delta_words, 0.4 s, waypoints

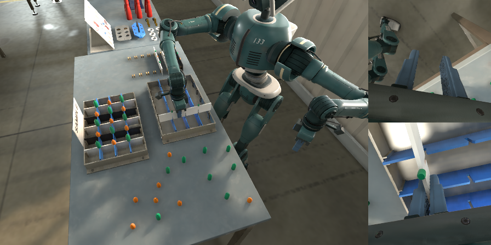R -25 807 734, 4 100 1, -28 0 96, 4. L 442 723 498, -1 100 0, -58 0 -81, 32. Base. Camera 898, 0 76 65, 100 0 0

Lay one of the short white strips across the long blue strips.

R down 8 away 2 tipaway 0 close 4 L right 0 B500500500
